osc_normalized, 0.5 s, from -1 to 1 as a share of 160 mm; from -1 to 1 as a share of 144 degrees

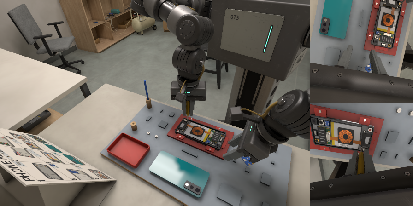R 482 3 91, 0 0 -100, 62 -78 0, 14. L 526 197 101, 13 -45 -88, -96 -27 0, 42. Camera 849 308 552, -45 -61 -65, -74 66 -10

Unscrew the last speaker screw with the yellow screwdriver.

[0.001, -0.005, -0.038, 0.000, 0.000, 0.003, 1.00, 0.000, 0.000, 0.000, 0.000, 0.000, 0.000, 0.24]
